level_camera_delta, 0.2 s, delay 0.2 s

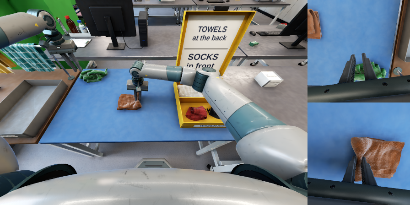R -115 602 458, -12 99 0, -99 -12 0, 15. L -492 418 560, 0 100 0, -98 0 -18, 20. Base. Head 0 54. Camera 650, 0 82 58, 100 0 0

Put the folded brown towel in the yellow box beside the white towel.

R489446500500500497494 L500500500 B500500500
